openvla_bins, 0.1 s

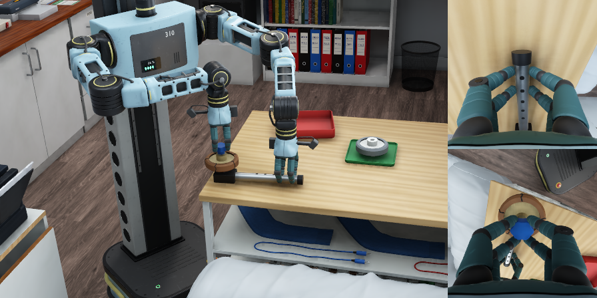R -8 -10 1940, 6 89 45, -6 -45 89, 12, tips 19 -14 130, 19 14 130, -19 9 130, -19 -10 129. L 185 81 1937, 6 89 45, -25 45 -86, 18, tips 19 16 130, 19 -18 131, -19 -17 130, -19 17 130. Base. Camera 1769, -6 -89 -45

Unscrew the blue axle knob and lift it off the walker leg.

128 128 128 127 91 109 0 128 128 128 128 128 128 128 128 128 128 128 128 128 128 128 128 128 128 7 128 128 128 128 128 128 128 128 128 128 128 128 128 128 128
